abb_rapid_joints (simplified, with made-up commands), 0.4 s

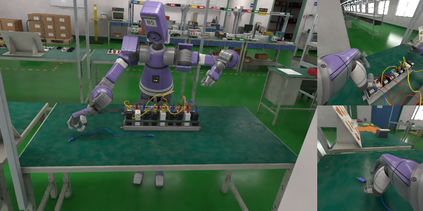R joints 75 24 -33 66 -6 -99 127, 651 -372 40, 46 -14 -88, -30 -95 0, 11, tips 17 29 107, 18 65 108, 7 43 74, -10 40 66. L joints 147 97 -101 122 109 -60 34, 416 279 278, -5 -56 -82, -100 6 2, 9, tips 17 -30 107, 18 -64 108, 6 -43 74, -10 -40 66. Torso joints 411. Base. Camera 1692 84 692, -91 -3 -40, -6 100 7
T_ROB_R: MoveAbsJ [75.3,24.4,-33.2,66.2,-5.8,-98.6,126.6], v10, fine, tool0;
T_ROB_R: g_MoveTo 10.6;
T_ROB_R: Set_thumb [17.4,28.7,106.6];
T_ROB_R: Set_index [17.6,65.2,107.8];
T_ROB_R: Set_middle [6.6,43.5,73.7];
T_ROB_R: Set_ring [-10.0,40.1,65.8];
T_ROB_L: MoveAbsJ [146.9,96.8,-100.8,122.3,109.1,-60.5,33.8], v10, fine, tool0;
T_ROB_L: g_MoveTo 8.8;
T_ROB_L: Set_thumb [17.2,-30.0,106.7];
T_ROB_L: Set_index [17.7,-64.2,108.0];
T_ROB_L: Set_middle [6.2,-43.4,74.0];
T_ROB_L: Set_ring [-10.3,-40.4,65.5];
Set_torso [410.7];
Set_base [0.0,0.0,0.0];

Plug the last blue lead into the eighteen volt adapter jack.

T_ROB_R: MoveAbsJ [75.4,23.3,-33.5,63.2,-6.7,-96.5,127.7], v40, fine, tool0;
T_ROB_R: g_MoveTo 10.5;
T_ROB_R: Set_thumb [17.3,29.3,106.4];
T_ROB_R: Set_index [17.4,64.6,107.7];
T_ROB_R: Set_middle [6.6,43.5,73.8];
T_ROB_R: Set_ring [-10.0,40.2,65.1];
T_ROB_L: MoveAbsJ [146.9,96.8,-100.9,122.3,109.2,-60.4,33.8], v10, fine, tool0;
T_ROB_L: g_MoveTo 8.9;
T_ROB_L: Set_thumb [17.2,-30.1,106.8];
T_ROB_L: Set_index [17.7,-63.9,108.0];
T_ROB_L: Set_middle [6.1,-43.5,73.7];
T_ROB_L: Set_ring [-10.3,-40.4,65.6];
Set_base [-0.1,-0.3,0.0];
